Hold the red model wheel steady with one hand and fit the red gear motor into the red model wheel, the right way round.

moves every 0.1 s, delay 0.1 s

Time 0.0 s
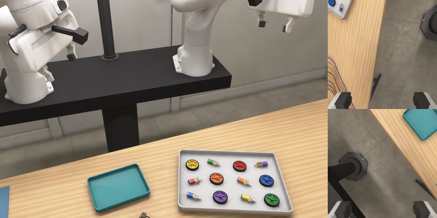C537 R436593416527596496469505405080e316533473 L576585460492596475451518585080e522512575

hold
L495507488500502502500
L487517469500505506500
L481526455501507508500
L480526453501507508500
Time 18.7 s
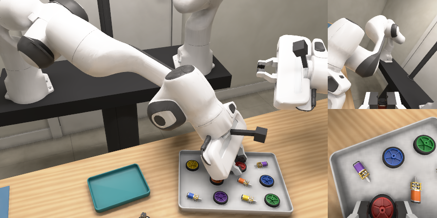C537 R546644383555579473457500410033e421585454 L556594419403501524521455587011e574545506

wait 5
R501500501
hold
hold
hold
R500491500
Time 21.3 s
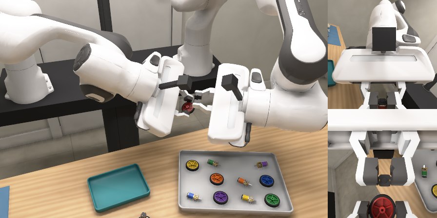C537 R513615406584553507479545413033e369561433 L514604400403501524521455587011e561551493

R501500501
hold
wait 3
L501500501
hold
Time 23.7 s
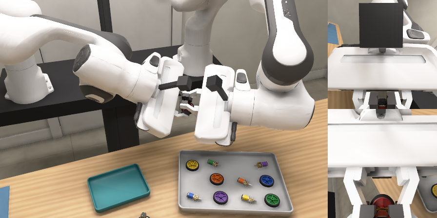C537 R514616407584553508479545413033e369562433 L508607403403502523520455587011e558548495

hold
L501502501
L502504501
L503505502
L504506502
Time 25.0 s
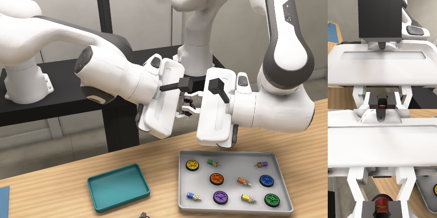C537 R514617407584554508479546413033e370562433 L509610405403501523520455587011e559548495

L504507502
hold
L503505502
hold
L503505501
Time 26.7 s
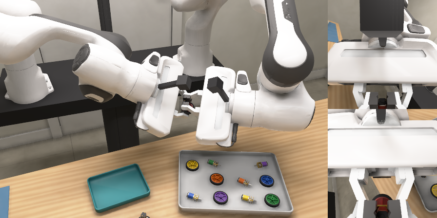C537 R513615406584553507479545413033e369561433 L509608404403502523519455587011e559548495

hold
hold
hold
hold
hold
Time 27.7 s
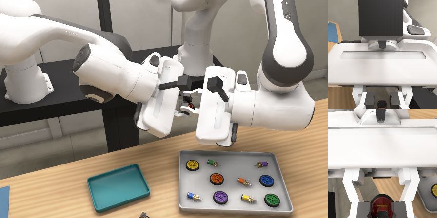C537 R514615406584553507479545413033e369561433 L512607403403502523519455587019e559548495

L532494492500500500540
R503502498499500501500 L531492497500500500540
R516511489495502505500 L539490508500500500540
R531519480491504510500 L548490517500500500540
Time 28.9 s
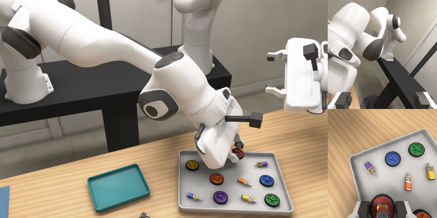C537 R546637383557578474457501410033e418579451 L566595419402502522519455587080e577548505

R503519499 L501499501
R499516500
R500510501
R500507500 L500500500
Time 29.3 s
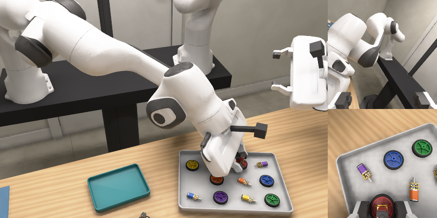C537 R547643383557578473457500410033e420584453 L566595420403502522519455587080e577549505

L500500500
R500502500
hold
hold
hold
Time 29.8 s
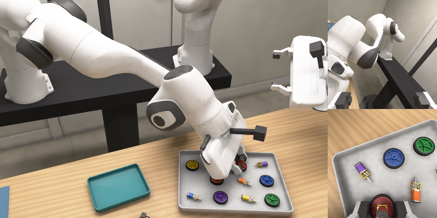C537 R547644383557578473457500410033e420585453 L566595420403502523519455587080e577549505

R500500500500500500510
R500500500500500500507 L500500500
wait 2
R499495501
R496487502
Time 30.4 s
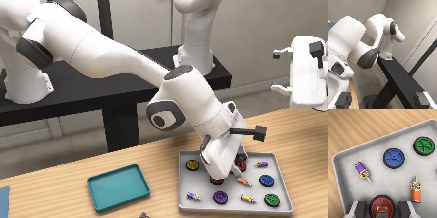C537 R546643383557578473457500410040e419584452 L566595419403502523519455587080e577549505

R491478504
R485475508
R479475512
R476475514
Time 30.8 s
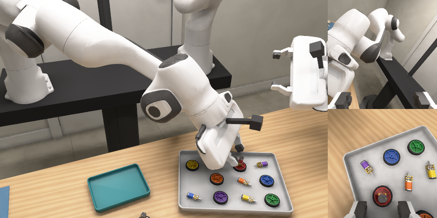C537 R540633386557577472456500410040e413568451 L566595420403502523519455587080e577549505

R474475515
R474475516
R480481513
R490491506
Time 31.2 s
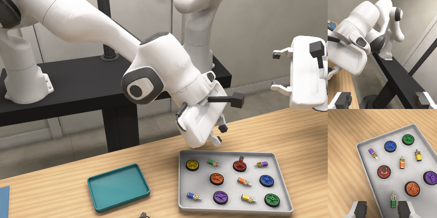C537 R531623392557577472456500410040e404551452 L566595420403502523519455587080e578549505

hold
hold
hold
hold
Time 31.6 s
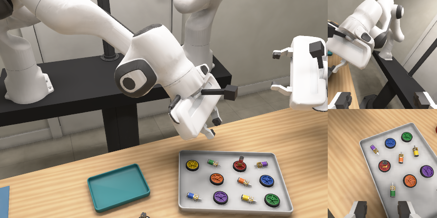C537 R529622393557577473457500410040e403550452 L566595420403502523519455587080e577549505

hold
hold
hold
hold
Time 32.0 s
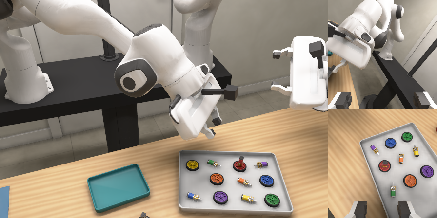C537 R529623393557578473457500410040e403550452 L566595420403502523519455587080e577549505

hold
hold
hold
hold
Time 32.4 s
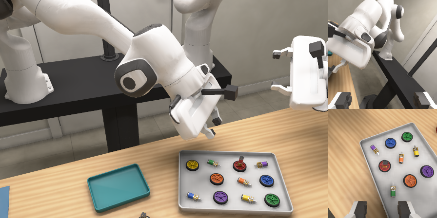C537 R529623393557578473457500410040e403550452 L566595420403502523519455587080e577549505

done
